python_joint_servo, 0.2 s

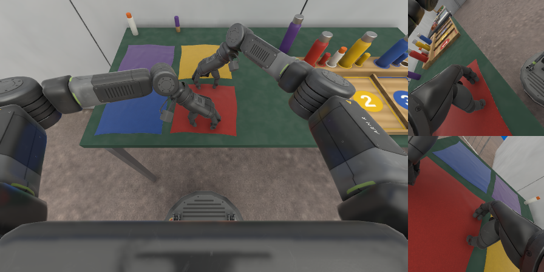R joints 80 11 -76 45 103 -66 -61, 608 -11 820, 0 0 -100, 7 100 0, 50, tips 15 15 124, 24 79 125, 6 80 125, -10 40 66, -22 39 60. L joints 81 33 -91 103 94 -51 -30, 409 2 821, 0 -1 -100, 6 100 -1, 50, tips 15 -15 124, 24 -79 125, 7 -79 125, -10 -41 66, -21 -39 60. Torso joints 243. Base. Head 0 57. Camera 104 1 1312, 46 0 -89, 0 -100 0
right.servo_j([1.389, 0.187, -1.327, 0.786, 1.806, -1.155, -1.065])
right.gripper.move(0.050)
right.move_thumb(0.015, 0.015, 0.124)
right.move_index(0.024, 0.079, 0.125)
right.move_middle(0.006, 0.080, 0.125)
right.move_ring(-0.010, 0.040, 0.066)
right.move_little(-0.022, 0.039, 0.060)
left.servo_j([1.412, 0.575, -1.587, 1.801, 1.641, -0.883, -0.519])
left.gripper.move(0.050)
left.move_thumb(0.015, -0.015, 0.124)
left.move_index(0.024, -0.079, 0.125)
left.move_middle(0.007, -0.079, 0.125)
left.move_ring(-0.010, -0.041, 0.066)
left.move_little(-0.021, -0.039, 0.060)
torso.move(0.243)
base.move(0.000, 0.000, 0.000)
head.move(0.000, 1.001)

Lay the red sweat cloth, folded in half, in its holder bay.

right.servo_j([1.385, 0.183, -1.326, 0.779, 1.804, -1.154, -1.070])
right.move_little(-0.021, 0.039, 0.060)
left.servo_j([1.407, 0.575, -1.588, 1.799, 1.638, -0.879, -0.523])
left.move_index(0.024, -0.080, 0.125)
left.move_middle(0.006, -0.079, 0.125)
